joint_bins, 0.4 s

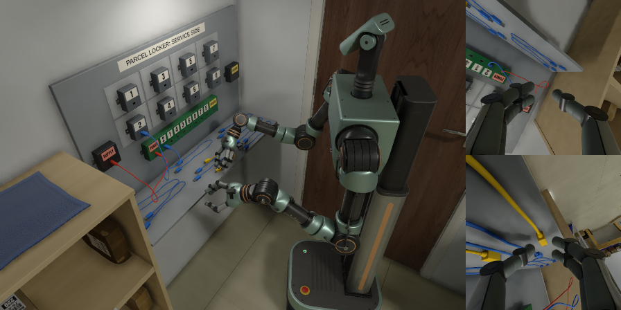R joints 19 4 91 43 -84 -124, 594 -118 851, 36 62 -70, -68 68 26, 26, tips 0 -22 146, 12 22 147, -12 20 146. L joints -6 7 132 13 -60 -68, 553 214 978, 90 -17 -40, -1 91 -41, 26, tips 0 22 145, 12 -22 147, -12 -21 146. Torso joints 681. Base. Camera 281 1025 1849, 16 -76 -62, -98 -17 -5

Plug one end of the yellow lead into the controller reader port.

129 128 137 127 121 135 53 128 128 128 128 128 128 128 128 128 128 128 128 128 128 128 54 128 128 128 128 128 128 128 128 128 128 128 128 128
